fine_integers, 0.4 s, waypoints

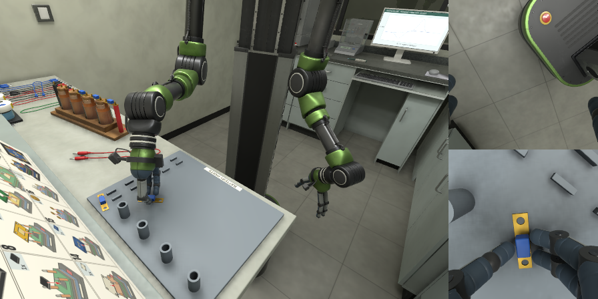R 563 -129 880, 0 0 -100, -94 -35 0, 15, tips 0 -17 145, 12 15 147, -12 16 147. L 167 316 674, -11 -10 -99, -69 -71 15, 126, tips 0 75 145, 12 -74 147, -12 -74 147. Base. Camera 915 192 1337, -79 -26 -56, -35 93 6
56288,-12942,87993,25776,-17917,-57,1546,0,-1711,14539,1151,1519,14692,-1151,1569,14669,16651,31573,67364,27828,-11402,-993,12610,0,7518,14543,1152,-7408,14653,-1152,-7408,14653,0,0,0

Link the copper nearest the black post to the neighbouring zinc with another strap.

56324,-12915,87543,25778,-17935,-38,0,0,-1142,14382,1151,900,14556,-1151,1056,14562,16657,31548,67374,27834,-11404,-989,12610,0,7519,14542,1151,-7410,14652,-1152,-7410,14652,-1,-11,-2
